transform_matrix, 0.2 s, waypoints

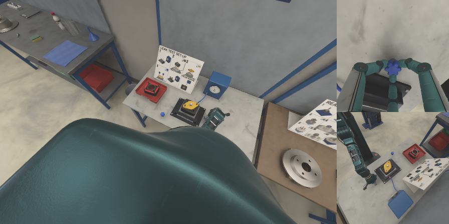R 552 -81 36, 0 0 -100, -100 1 0, 26, tips 0 -21 151, 19 11 151, -19 11 152. Base. Camera 82 32 903, 36 23 -90, 53 -85 0
matrix: -0.013 -1.000 -0.003 0.552 -1.000 0.013 0.000 -0.081 0.000 0.003 -1.000 0.036; gripper: 0.026; thumb: 0.000 -0.021 0.151; index: 0.019 0.011 0.151; middle: -0.019 0.011 0.152
base: 0.000 0.000 0.000

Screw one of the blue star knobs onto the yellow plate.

gripper: 0.010; thumb: 0.000 0.001 0.140; index: -0.006 -0.004 0.135; middle: 0.009 -0.005 0.133
